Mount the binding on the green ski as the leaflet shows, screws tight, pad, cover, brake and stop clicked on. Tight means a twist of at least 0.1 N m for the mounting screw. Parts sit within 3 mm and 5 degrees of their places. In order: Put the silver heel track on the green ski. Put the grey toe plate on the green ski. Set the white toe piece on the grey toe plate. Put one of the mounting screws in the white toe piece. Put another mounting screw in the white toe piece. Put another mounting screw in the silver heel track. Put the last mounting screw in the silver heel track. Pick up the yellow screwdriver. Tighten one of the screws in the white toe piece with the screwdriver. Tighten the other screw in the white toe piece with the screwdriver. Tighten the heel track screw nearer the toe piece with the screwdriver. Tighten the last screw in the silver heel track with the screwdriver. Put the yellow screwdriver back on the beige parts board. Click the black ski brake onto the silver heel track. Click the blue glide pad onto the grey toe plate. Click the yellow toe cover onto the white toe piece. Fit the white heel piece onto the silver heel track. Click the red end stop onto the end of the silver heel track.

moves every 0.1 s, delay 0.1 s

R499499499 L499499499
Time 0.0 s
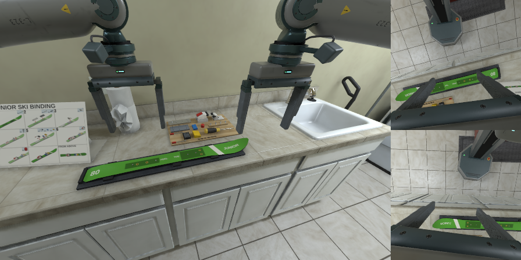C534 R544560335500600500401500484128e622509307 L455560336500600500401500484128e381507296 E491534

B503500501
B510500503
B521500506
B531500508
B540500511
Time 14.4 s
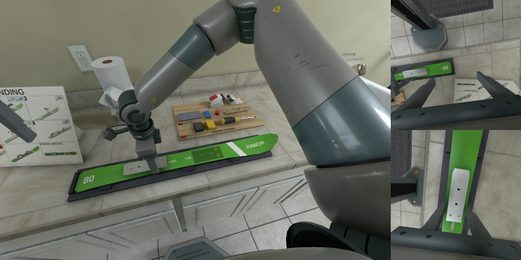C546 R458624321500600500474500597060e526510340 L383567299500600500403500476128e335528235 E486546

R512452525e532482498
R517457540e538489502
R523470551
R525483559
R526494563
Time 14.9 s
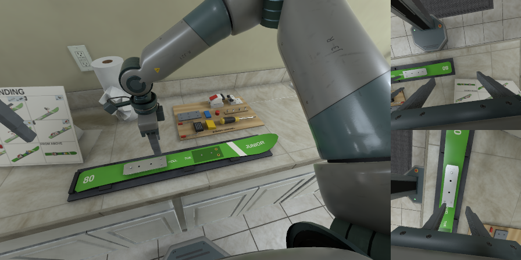C546 R462608332499600500474500597060e539503340 L383567299500600500403500476128e335528235 E486546

R527501564
R527506564501501500508
R527510563e519522511
R527513563e515524511
R526516563e511526511
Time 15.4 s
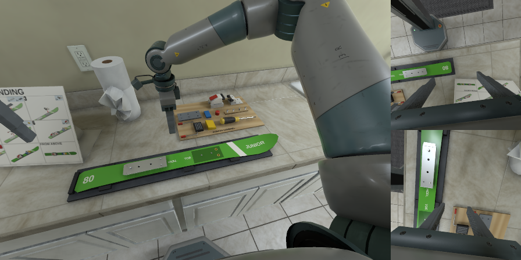C546 R472608358500600500475500597068e551511345 L383567299500600500403500476128e335528235 E486546

R526518563e508528511
R526520562e504530511
R525520559e501530510
R523519555
R520517545
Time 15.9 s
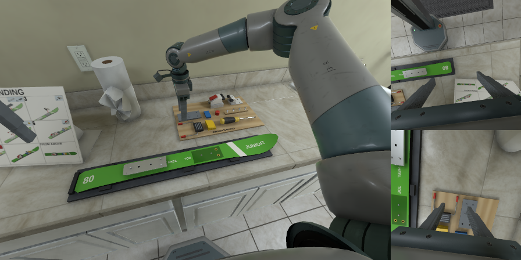C546 R481616384500600499475500597068e555522349 L383567299500600500403500476128e335528234 E486546

R515513533
R509508520
R505503510
hold
hold
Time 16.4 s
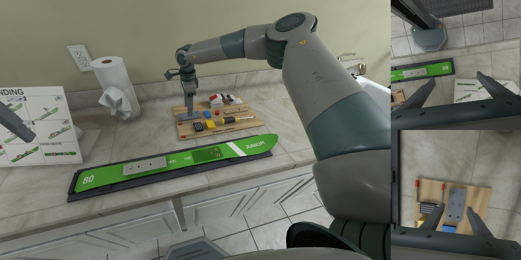C546 R486621397500600500475500597068e555529351 L383567298500600500403500476128e335528234 E486546

hold
R501505499500500500500
R501511499
R502518498
R502521498
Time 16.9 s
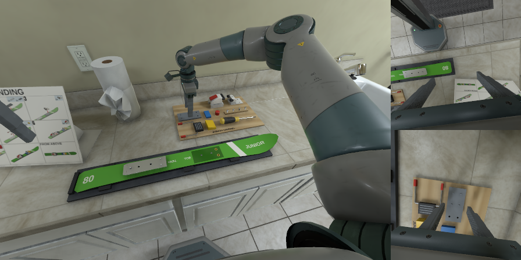C546 R487623397500600500475500597068e555530351 L383567299500600500403500476128e335528234 E486546

R502519498
R502515498500500499500
hold
hold
hold
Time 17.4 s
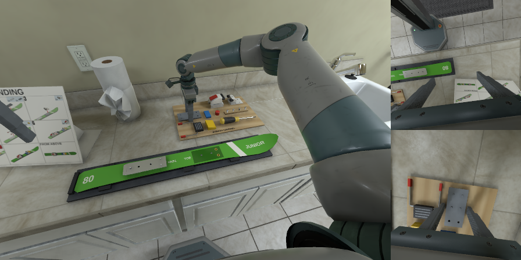C546 R487630397501600500475500597068e554534352 L383567299500600500403500476128e335528234 E486546

R502499499500500501460
R502499499500500501460
R502499499500500500460
R501500499500500500490
R501498499500500500490
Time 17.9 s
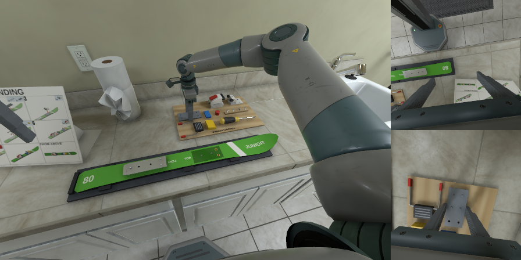C546 R487630397501600500475500597057e554534352 L383567299500600500403500476128e335528234 E486546

R500488499500500500490
R501477497
R505462488e509475494
R510455474e518466491
R516461456e530463488
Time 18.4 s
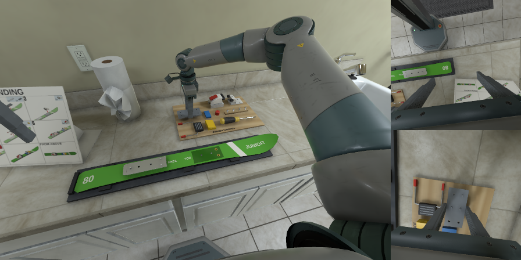C546 R487623395501600500475500597057e555531351 L383567298500600500403500476128e335528234 E486546

R521475442e536468487
R524491433e538476488
R525501430e535481488
R525508428e532486489
R525512429e528489490
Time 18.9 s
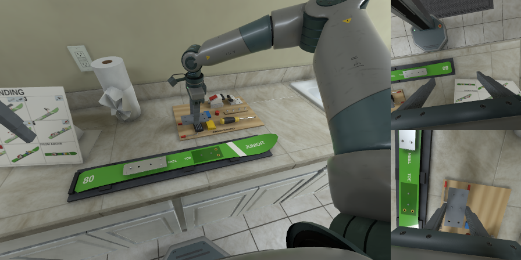C546 R494615375500600501475499597057e569517346 L383567299500600500403500476128e335528234 E486546

R523513433e523492492
R521513441e517495494
R517512454e512498497
R512508467
R507505481
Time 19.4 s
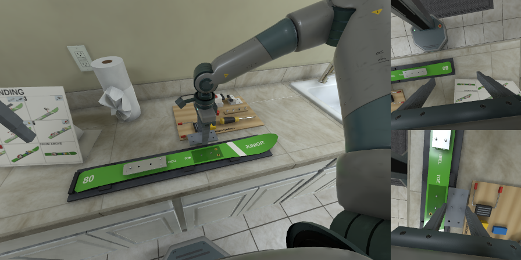C546 R504620349500600501475500597057e578513343 L382567299500600500403500476128e335528235 E486546

hold
hold
hold
hold
R503500492
R505501485
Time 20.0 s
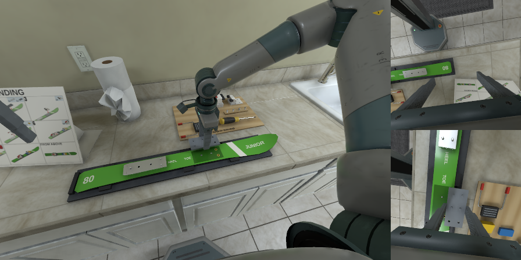C546 R505622345501600500475500597057e579513342 L382567299500600500403500476128e335528234 E486546

R508503475
R509505469
R508505471500500501500
R506504477e505506501
R504504486e505512503
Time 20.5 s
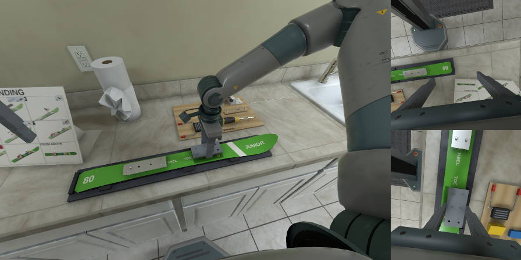C546 R507623336500600500475500597057e580513342 L382567299500600500403500476128e335528235 E486546

R503506493e505516505
R502507497e502514505
R501506499e500511504
R501504499
hold
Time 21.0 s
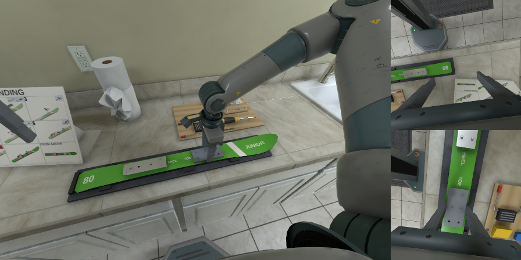C546 R508626333500600500475500597057e582517343 L382567299500600500403500476128e335528235 E486546

hold
hold
R501501500500500500511
hold
hold
hold
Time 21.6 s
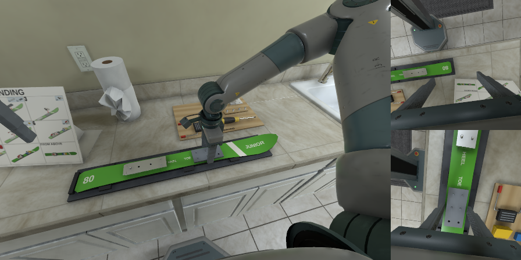C546 R508626334501600500475500597068e581518344 L382567299500600500403500476128e335528235 E486546

R502498499
R502490499
R503481503
R509473517
R516470533
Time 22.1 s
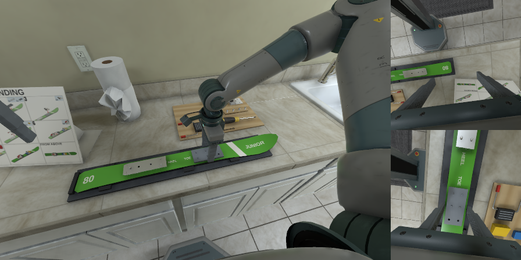C546 R508623334501600500475500597068e582516343 L382567299500600500403500476128e335528235 E486546

R523473548e532497487
R527477556500500501500e530501488
R529483559e525505491
R529486560e520507494
R529488561
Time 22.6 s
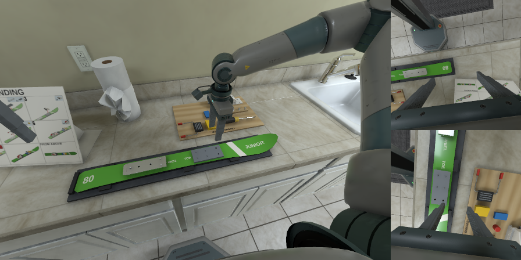C546 R517613354500600499475500597068e594515338 L382567299500600500403500476128e335528235 E486546

R529489561501500500488
R529491561
R529492561
R529494562e495510506
R529495562
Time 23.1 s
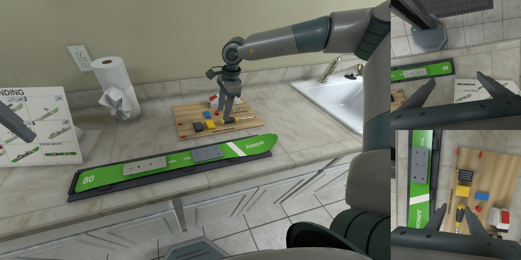C546 R528610380499600499475500597056e599519337 L382567299500600500403500476128e335528234 E486546

R529497561
R528498561
R528500561
R529502562
R529505562
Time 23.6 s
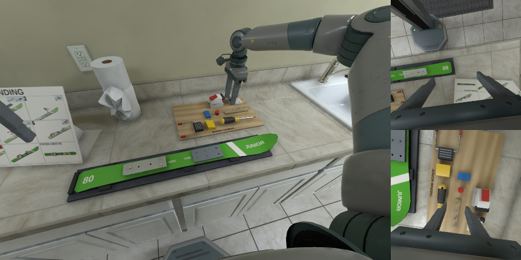C546 R538609402499600499475501597056e595524341 L382567299500600500403500476128e335528234 E486546

R528508560
R525514555
R521519547
R515520533
R509518519
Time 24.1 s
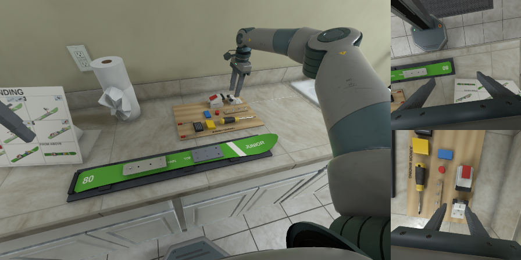C546 R549614428499600499475501597056e582535348 L382567299500600500403500476128e335528234 E486546

R504512508
hold
hold
hold
hold
hold
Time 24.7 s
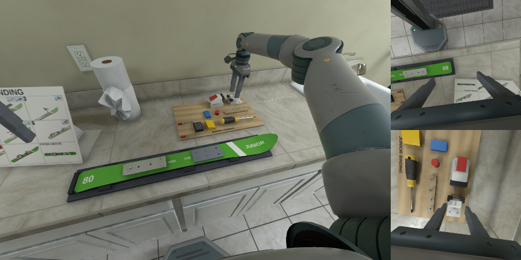C546 R551618431500600500475500597056e577540350 L382567298500600500403500476128e335528234 E486546

hold
hold
R500499498
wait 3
R502504498
R503510497
R503518497
R503521497
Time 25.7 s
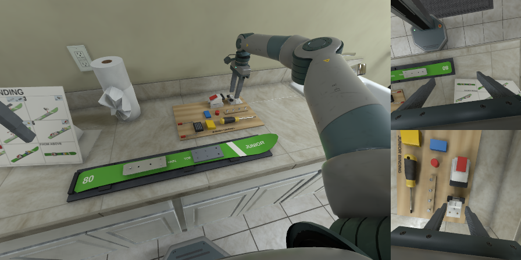C546 R551619431500600500475500597056e577541350 L382567298500600500403500476128e335528234 E486546

R502519498
R501515498
R501509498
hold
hold
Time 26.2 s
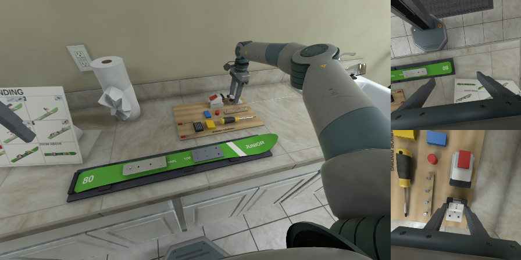C546 R551626431500600500475500597056e578545350 L382567298500600500403500476128e335528234 E486546

hold
R501499499500499500460
R501499499500499500460
R500499499500500500460
R500499498500500500490
